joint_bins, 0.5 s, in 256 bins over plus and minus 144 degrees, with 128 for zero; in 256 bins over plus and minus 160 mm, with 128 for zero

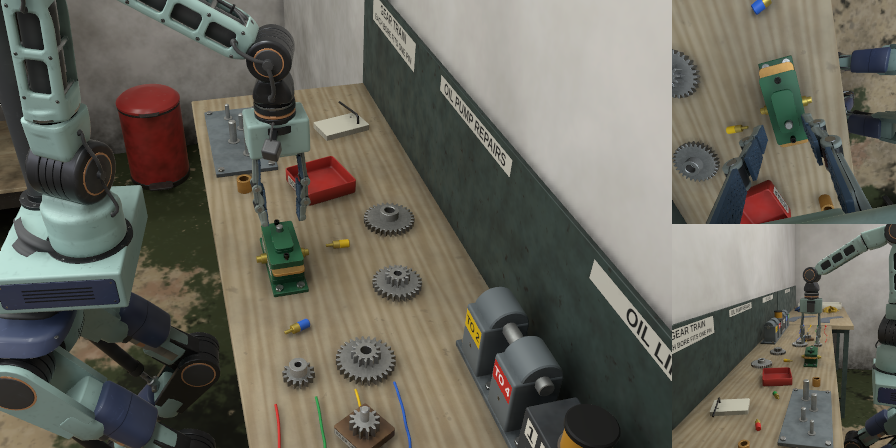R joints -64 -4 -72 121 -3 60 74, 375 -59 111, 1 1 -100, -99 -17 -1, 50. Torso joints 252. Base. Camera 387 -1051 814, 6 80 -60, 100 -8 0

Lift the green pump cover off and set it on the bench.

126 126 125 128 126 128 130 93 128 128 128 128
